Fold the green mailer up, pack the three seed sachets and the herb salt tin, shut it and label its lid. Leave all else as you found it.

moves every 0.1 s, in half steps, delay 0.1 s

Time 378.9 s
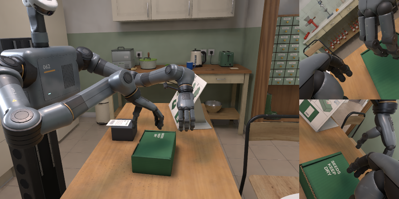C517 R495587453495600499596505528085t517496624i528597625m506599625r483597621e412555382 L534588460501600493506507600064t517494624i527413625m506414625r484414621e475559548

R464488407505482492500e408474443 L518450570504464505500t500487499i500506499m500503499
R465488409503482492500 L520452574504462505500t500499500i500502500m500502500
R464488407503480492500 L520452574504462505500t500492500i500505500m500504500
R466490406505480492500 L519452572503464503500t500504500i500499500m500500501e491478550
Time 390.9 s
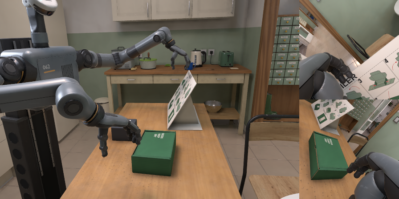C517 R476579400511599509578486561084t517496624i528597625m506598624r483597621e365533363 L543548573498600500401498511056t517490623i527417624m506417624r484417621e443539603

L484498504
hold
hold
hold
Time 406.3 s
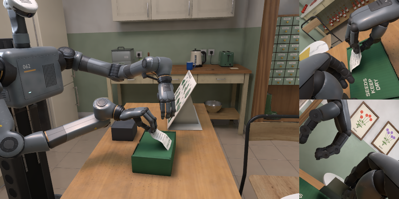C517 R502590450563576487575435484000t517538622i524551624m506551624r487549620e375590421 L514583475499599513486486598029t516476623i526430625m506430625r485430621e454550556

R482528503 L486532446
R484528502 L485530444
R486528503 L483532444
R488526502t500509498 L487528449500500500500
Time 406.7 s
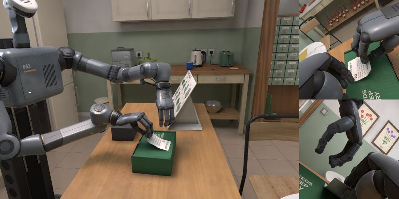C517 R498596451563576487575435484000t517538622i524551624m506551624r487549620e370592422 L511590465498599514486486598029t516476623i526430625m506430625r485430621e453552548

R494516502 L492516469
R498506501
R500500500
hold
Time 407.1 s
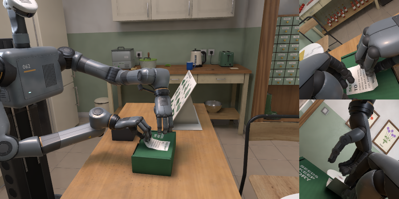C517 R497599451563576487575435484000t516539623i524551624m506551624r487549620e368593422 L510593457498599514486486598029t516476623i526430625m506430625r485430621e453553543

hold
hold
Rt500504499i500497499m500498499 L492510490
Rt499500500i500499500m500499500 L487518482
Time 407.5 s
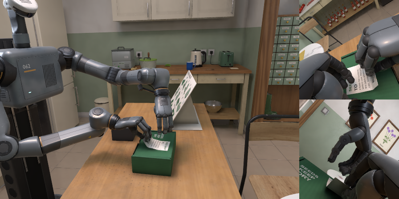C517 R497599451563576487575435484000t516539623i524551624m506551624r487549620e368593422 L510593458498599514486486598029t516476623i526430625m506430625r485430621e453553543

Rt500499500i500501500m500501500r500501500 L483522479
Rt500498500i500502500m500502500r500502500 L487520482
Rt500498500i500503500m500503500r500503500 L491520488
Rt500497500i500503500m500503500r500504500 L495520493
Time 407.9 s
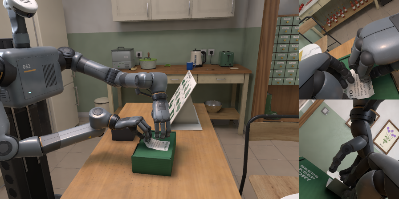C517 R497599451563576487575435484000t516537623i524552625m506552624r487550620e368593422 L507598454498599514486486598029t516476623i526430625m506430625r485430621e452555541

Rt500490500i501511500m500511500r499512501 L497522497
Rt501487500i501512500m500511500r499510500 L497520499
Rt501486500r499510501 L500518500
Rt501490500m500505501r499507501 L500516500
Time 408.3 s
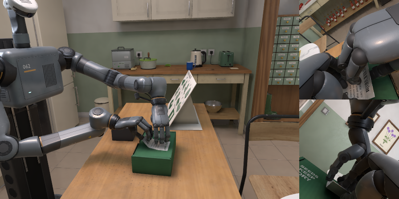C517 R497599451563576487575435484015t516529623i525561624m506561624r486560620e368593422 L506602453498599514486486598029t516476623i526430625m506430625r485430621e451557540

L498516501
L499518503i500498500
Rt500501500 L500518504
Rt500502500 Li500496500
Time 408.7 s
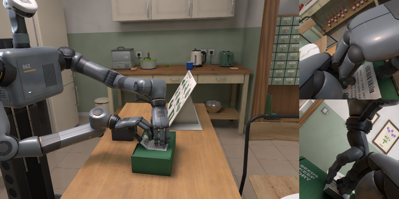C517 R497600451563576487575435484030t517519623i525566625m506566625r486566621e368593422 L506603452499599513486487598028t516476623i525433624m506431624r485430621e451557540

Rt500503500 Li500495501m500498501
Rt500504500
Rt500504500 Li500494502m500497501
R496500501t500504500
